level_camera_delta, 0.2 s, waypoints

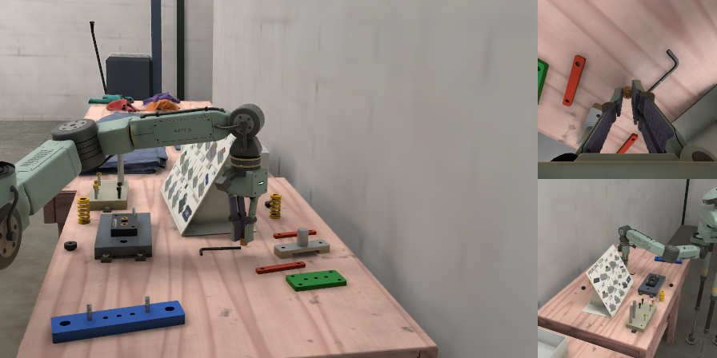R -38 443 1233, 1 100 0, -79 0 62, 14. Base. Camera 497, 1 25 97, 100 -4 0

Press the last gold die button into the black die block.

R451485513500500500496 B500500500
